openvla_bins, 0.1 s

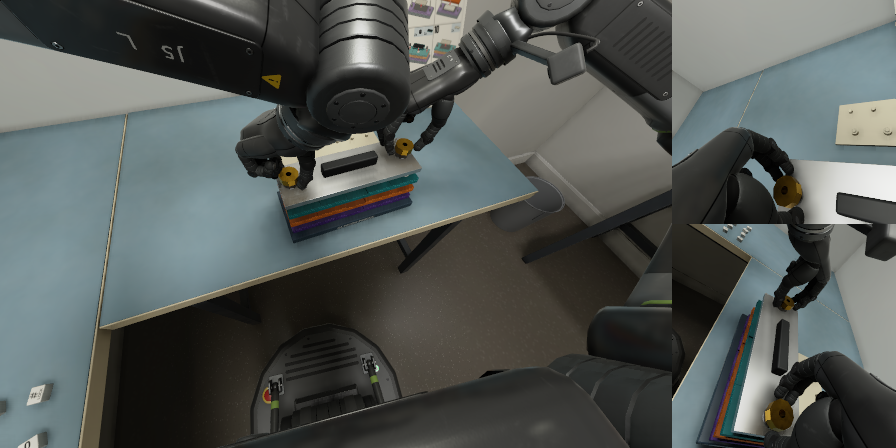R 122 -140 395, -4 49 87, -100 4 -7, 34, tips 14 22 124, 23 72 125, 7 71 125, -10 40 66, -21 39 60. L -74 -77 354, -4 48 88, 85 48 -22, 34, tips 14 -22 124, 24 -72 125, 6 -71 125, -10 -40 66, -22 -39 59. Base. Camera 399, 4 -48 -87

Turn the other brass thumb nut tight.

128 128 128 130 108 92 72 128 130 128 128 126 128 128 126 128 128 128 128 128 128 128 128 128 127 130 108 92 67 128 126 128 128 130 128 128 130 128 128 128 128 128 128 128 128 128 128
